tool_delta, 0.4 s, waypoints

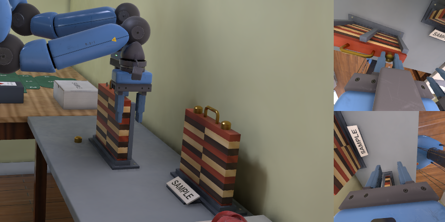R -71 323 1267, -1 100 0, -93 0 -37, 44. L -110 297 1474, -1 100 0, 48 0 -88, 24. Base. Camera 520, 2 23 97, 100 -9 0

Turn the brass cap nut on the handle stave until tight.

R500500500 L500499501500499602476 B500500500
